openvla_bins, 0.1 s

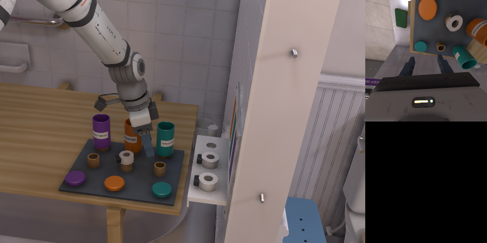R -90 60 1036, 18 83 53, -18 -50 85, 60. Base. Camera 735, 7 -86 -50

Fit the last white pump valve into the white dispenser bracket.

115 127 141 129 121 124 139 128 128 128
